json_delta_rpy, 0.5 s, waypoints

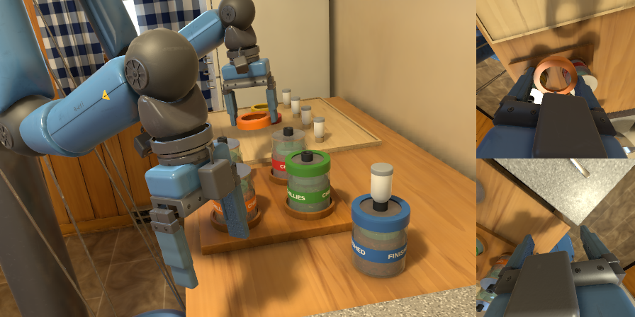R 370 -430 125, 11 -8 -99, -60 -80 0, 94. L 454 11 147, 7 -3 -100, 95 -30 7, 80. Base. Camera 416 -826 410, -1 92 -39, 99 -4 -10

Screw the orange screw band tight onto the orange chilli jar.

{"left": {"position": {"x": -52.2, "y": -178.6, "z": 36.9}, "rotation": {"roll": -3.1, "pitch": 2.3, "yaw": 22.8}, "grip": 0.77}, "base": {"forward": 0.0, "left": 0.1, "turn_left": 0.0}}
